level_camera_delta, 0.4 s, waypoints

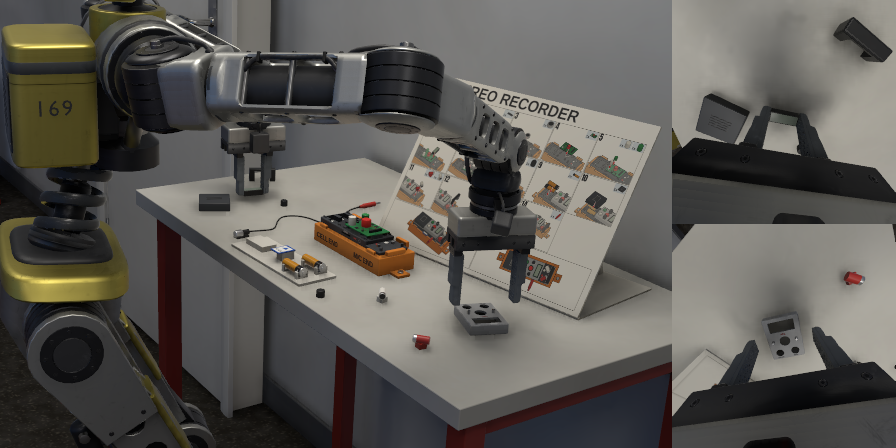R 230 564 1348, 0 100 0, -98 0 -21, 76. L -131 593 1890, 0 100 0, 92 0 39, 37. Base. Camera 615, 1 33 94, 100 -4 0

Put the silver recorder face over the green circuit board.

R500500500 L525458466500502500491 B500500500
